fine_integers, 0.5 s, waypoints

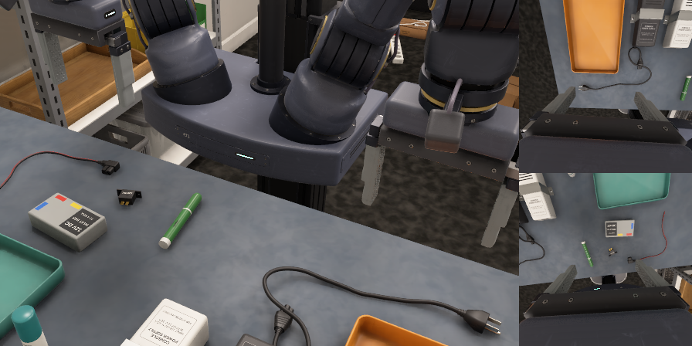R 446 -10 248, 0 0 -100, 0 -100 0, 110. L 449 443 232, 0 0 -100, 0 -100 0, 110. Camera 882 498 584, -69 -40 -61, -50 86 1
44560,-1048,24751,31407,-8,-13,11000,44881,44301,23170,31404,0,-18,11000

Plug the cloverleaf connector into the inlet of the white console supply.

44560,-1048,24751,31407,-8,-13,11000,45513,42747,21537,31006,-4816,-47,9312
